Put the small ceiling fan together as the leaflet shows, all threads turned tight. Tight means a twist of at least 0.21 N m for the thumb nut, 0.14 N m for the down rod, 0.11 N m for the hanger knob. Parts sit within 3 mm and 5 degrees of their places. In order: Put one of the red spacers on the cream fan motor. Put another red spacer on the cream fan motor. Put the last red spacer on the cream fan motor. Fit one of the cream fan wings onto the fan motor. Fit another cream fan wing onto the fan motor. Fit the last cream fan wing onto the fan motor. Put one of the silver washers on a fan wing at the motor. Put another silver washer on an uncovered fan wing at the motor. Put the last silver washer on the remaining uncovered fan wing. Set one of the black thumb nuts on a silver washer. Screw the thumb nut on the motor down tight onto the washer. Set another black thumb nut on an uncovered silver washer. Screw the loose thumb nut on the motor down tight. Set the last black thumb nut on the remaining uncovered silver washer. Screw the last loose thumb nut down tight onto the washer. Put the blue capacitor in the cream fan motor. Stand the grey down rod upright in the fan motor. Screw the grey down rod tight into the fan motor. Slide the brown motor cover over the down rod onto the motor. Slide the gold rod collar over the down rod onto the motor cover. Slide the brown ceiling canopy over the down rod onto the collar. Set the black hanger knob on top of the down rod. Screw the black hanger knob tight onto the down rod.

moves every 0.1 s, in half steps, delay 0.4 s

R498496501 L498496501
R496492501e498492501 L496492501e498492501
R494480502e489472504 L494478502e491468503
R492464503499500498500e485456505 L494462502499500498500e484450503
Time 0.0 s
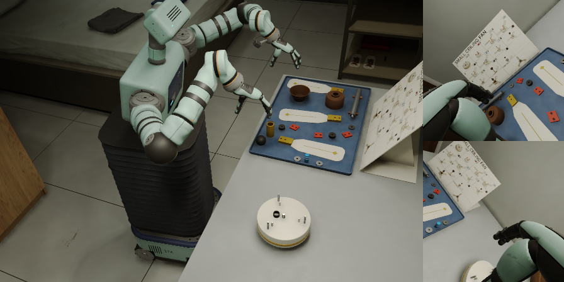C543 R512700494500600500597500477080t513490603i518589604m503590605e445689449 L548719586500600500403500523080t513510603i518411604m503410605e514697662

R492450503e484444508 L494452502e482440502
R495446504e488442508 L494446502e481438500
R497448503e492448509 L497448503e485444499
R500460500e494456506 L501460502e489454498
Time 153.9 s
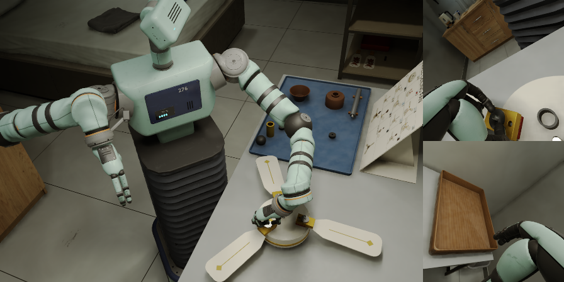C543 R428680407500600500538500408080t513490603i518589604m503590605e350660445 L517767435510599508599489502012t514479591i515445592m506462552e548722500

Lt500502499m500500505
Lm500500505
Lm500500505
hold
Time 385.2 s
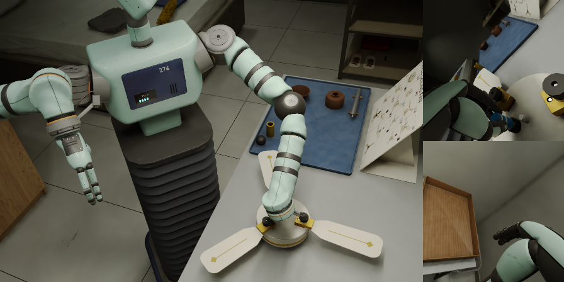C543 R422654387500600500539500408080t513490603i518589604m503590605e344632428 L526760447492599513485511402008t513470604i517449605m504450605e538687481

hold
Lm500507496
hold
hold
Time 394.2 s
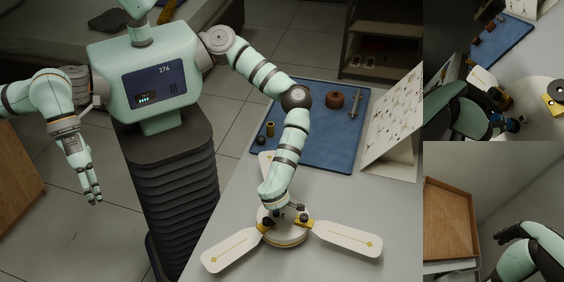C543 R422654387500600500539500408080t513490603i518589604m503590605e344632428 L526760448498600501486500401008t513470604i517450605m503450604e543686486

hold
L499500504
hold
L499500504
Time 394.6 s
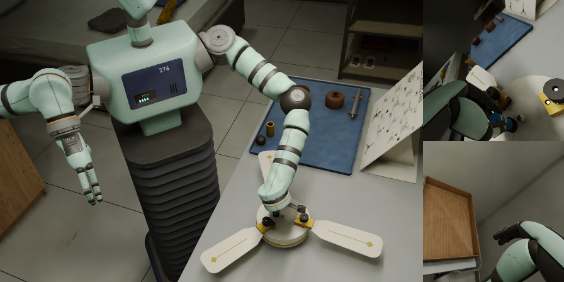C543 R422654387500600500539500408080t513490603i518589604m503590605e344632428 L527760447498600501485500401008t513470604i517450605m503450604e543686486

L499502504
L499502504
L500502502
L500502502
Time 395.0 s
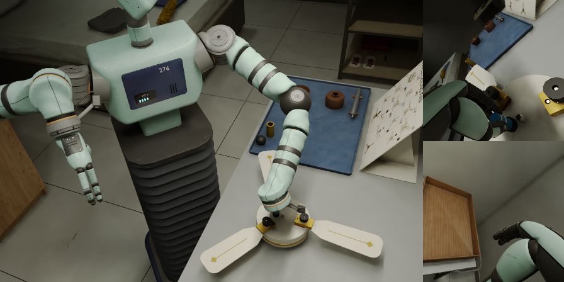C543 R422654387500600500539500408080t513490603i518589604m503590605e344632428 L527761447498600500485500401008t513470604i517450605m503450604e543687486

L500502502
L500504502
L500506502
hold
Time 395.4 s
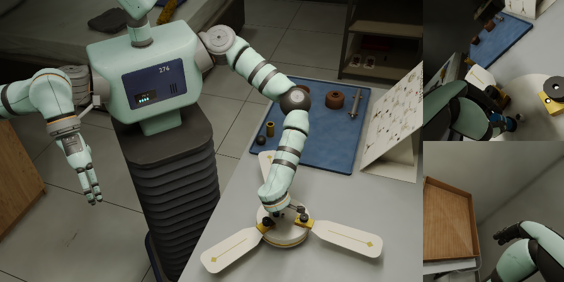C543 R422654387500600500539500408080t513490603i518589604m503590605e344632428 L527762447498600501486500401007t513470604i517450605m503450604e542687486

hold
L500502502
L500496502
L500492502
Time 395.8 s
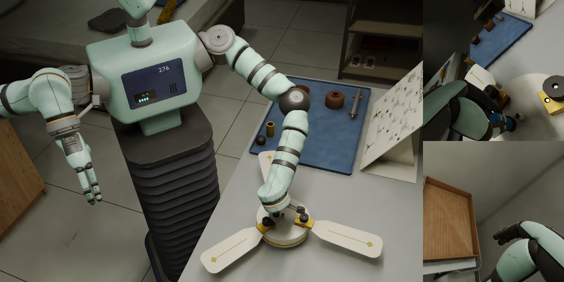C543 R422654387500600500539500408080t513490603i518589604m503590605e344632428 L526762447498600500486500401007t513470604i517450604m503450604e542688486

L500490502
L501488504
L499486504
hold
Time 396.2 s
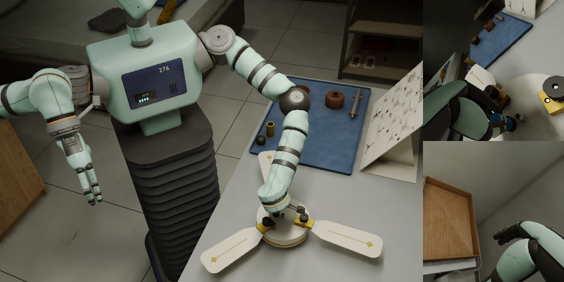C543 R422654387500600500539500408080t513490603i518589604m503590605e344632428 L527761447498600501485500401007t513470604i517450605m503450604e542687486

hold
hold
L500506502
L499512504
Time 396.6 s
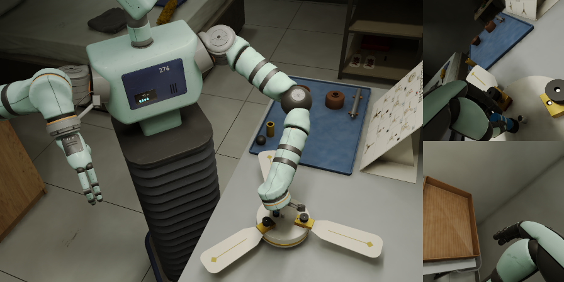C543 R422654387500600500539500408080t513490603i518589604m503590605e344632428 L527760447498600500486500401007t513470604i517450605m503450604e543686486

L497508507
L499502504
L499500504
L499502504
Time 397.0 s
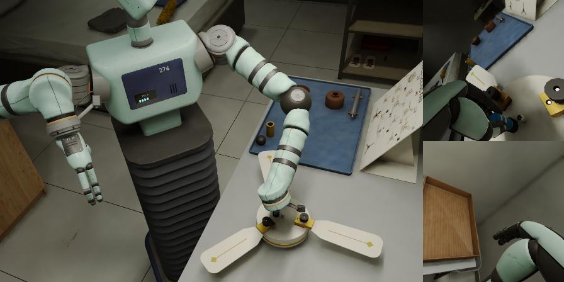C543 R422654387500600500539500408080t513490603i518589604m503590605e344632428 L526761447498600501485500401007t513470604i517450605m503450604e543687486

L501504504
hold
L500506502
L500508502
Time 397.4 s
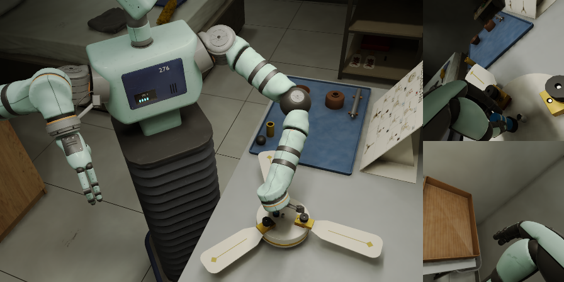C543 R422654387500600500539500408080t513490603i518589604m503590605e344632428 L526762448498600500486500401007t513470604i517450605m503450604e543687486

L500510502
L500512502
hold
Lt501486495i499514495
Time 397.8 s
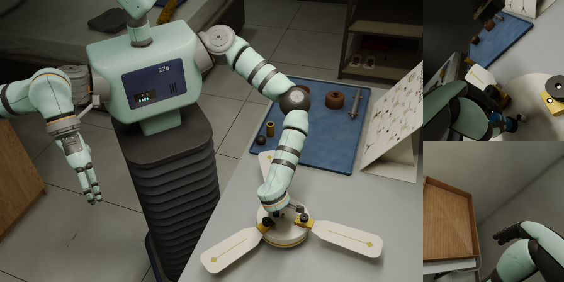C543 R422654387500600500539500408080t513490603i518589604m503590605e344632428 L526762448498600500485500401007t512470604i517450605m503450604e543688486

hold
Lt503483494i500512496m501506498
L500508500
L500504500
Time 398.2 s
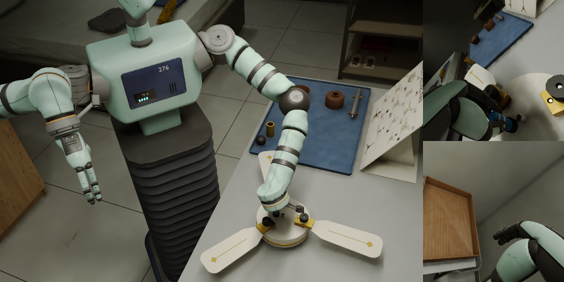C543 R422654387500600500539500408080t513490603i518589604m503590605e344632428 L526762448498600500486500401007t512468603i517449605m503448604e542688486

L502500500t502485494i499514495m501509497
L502496502
L500494502
L500490502
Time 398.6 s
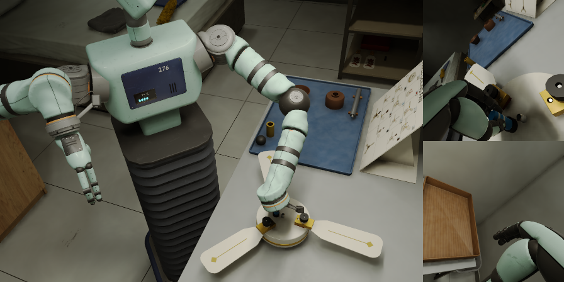C543 R422654387500600500539500408080t513490603i518589604m503590605e344632428 L526762448498600500486500401007t513467603i519448605m503447605e542688486

L500488502
hold
hold
hold
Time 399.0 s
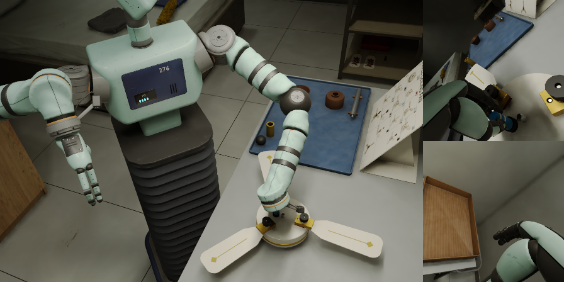C543 R422654387500600500539500408080t513490603i518589604m503590605e344632428 L526761448498600501486500401007t513468604i519449605m503448605e543687486

hold
L500498500506500501500
L500500500513500501500
L502500498513500501500
L499500496511500502500
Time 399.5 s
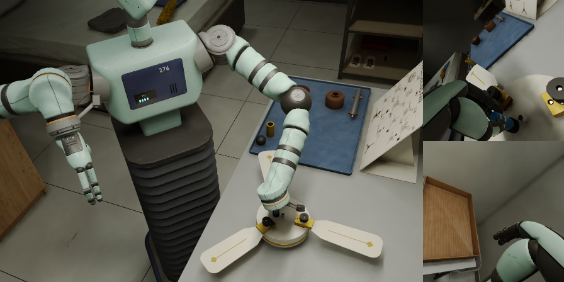C543 R422654387500600500539500408080t513490603i518589604m503590605e344632428 L526761448498600500486500401007t513468604i519449605m503448605e543687486

hold
hold
hold
L501498504t503483493i498512495
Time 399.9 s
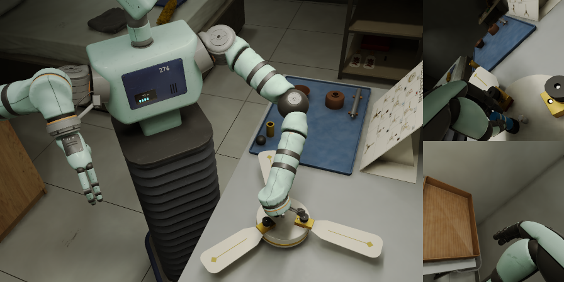C543 R422654387500600500539500408080t513490603i518589604m503590605e344632428 L526761447497600509486508401007t513468604i519449605m503448605e539687482

hold
L501500504
L499500504
L499500504
